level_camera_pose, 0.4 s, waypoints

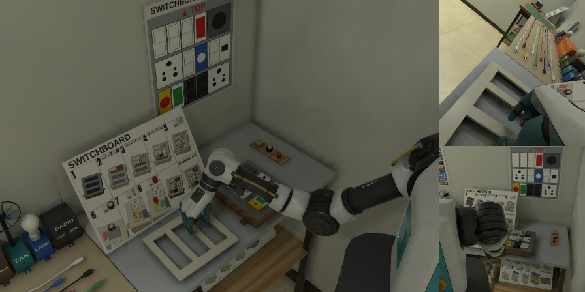R -61 1006 860, 0 100 0, -76 0 -65, 14, tips 15 26 124, 15 67 125, 6 44 75, -10 40 66, -22 39 59. Base. Camera 1051, 0 63 78, 100 0 0
R485751465500600500424500435014t500500500i500500500m500500500r500500500l500500500 B500500500

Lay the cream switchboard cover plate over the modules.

R485756465500600500424500435007t500505500i500493500
